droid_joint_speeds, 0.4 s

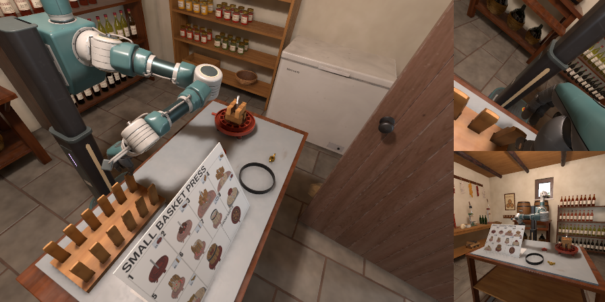R joints 70 65 114 118 -117 -87 87, -155 -374 956, 1 0 -100, 0 100 0, 25, tips 15 27 125, 23 68 125, 6 67 125, -10 40 67, -21 39 60. Torso joints 715. Base. Camera -419 -841 1549, 64 27 -72, 46 -88 8

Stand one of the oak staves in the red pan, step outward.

[0.03, 0.02, 0.16, -0.05, 0.05, 0.14, 0.11, 0.90, 0.000, 0.014, 0.000, 0.000, -0.015, 0.000, 0.000, -0.014, 0.000, 0.000, 0.000, 0.000, 0.000, 0.000, 0.000, 0.000, 0.000, 0.000, 0.000]
